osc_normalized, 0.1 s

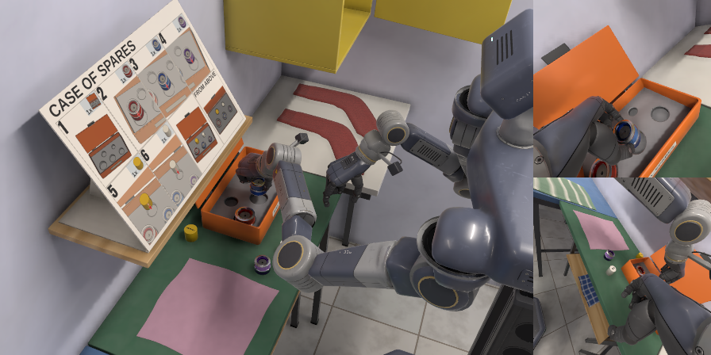R 349 -173 118, 0 0 -100, 82 57 0, 37, tips 15 11 125, 14 83 126, 6 44 74, -10 40 66, -21 39 60. L 585 -186 91, 1 -20 -98, -94 34 -8, 26, tips 15 -19 125, 14 -74 125, 6 -45 63, -10 -43 56, -22 -42 51. Base. Camera 152 847 1132, 27 -69 -68, -93 -38 1

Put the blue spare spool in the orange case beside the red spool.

[0.000, 0.000, 0.000, 0.000, 0.000, 0.000, 0.22, 0.000, 0.000, 0.000, 0.000, 0.000, 0.000, 0.000, 0.000, 0.000, 0.000, 0.000, 0.000, 0.000, 0.000, 0.000, 0.005, -0.002, -0.047, 0.000, 0.000, 0.000, 0.79, 0.000, 0.000, 0.000, 0.000, 0.000, 0.000, 0.000, 0.000, 0.000, 0.000, 0.000, 0.000, 0.000, 0.000, 0.000, 0.000, 0.000, 0.000]
